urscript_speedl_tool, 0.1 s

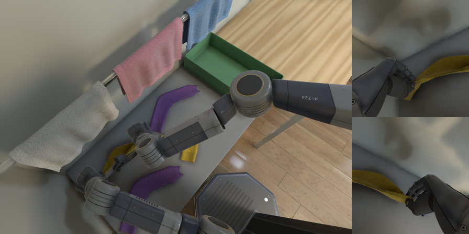R -159 723 211, -2 100 2, -55 -3 83, 1, tips 16 43 121, 21 59 125, 4 59 124, -12 56 122, -28 58 109. L -292 721 73, 0 100 1, 89 1 -46, 0, tips 16 -44 121, 21 -57 125, 4 -56 124, -12 -54 121, -28 -56 109. Camera 775, -2 92 40, 100 3 0

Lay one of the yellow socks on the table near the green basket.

speedl(in_tool([-0.083, -0.026, -0.075, 0.00, 0.00, 0.00]), a=5) # right
rq_move(255) # right
set_thumb([-0.002, 0.014, 0.001]) # right
set_index([0.002, -0.011, 0.002]) # right
set_middle([0.000, 0.000, 0.000]) # right
set_ring([0.000, 0.000, 0.000]) # right
set_little([0.000, 0.000, 0.000]) # right
speedl(in_tool([0.055, 0.066, -0.073, 0.00, 0.00, 0.00]), a=5) # left
rq_move(255) # left
set_thumb([0.000, 0.000, 0.000]) # left
set_index([0.000, 0.000, 0.000]) # left
set_middle([0.000, 0.000, 0.000]) # left
set_ring([0.000, 0.000, 0.000]) # left
set_little([0.000, 0.000, 0.000]) # left
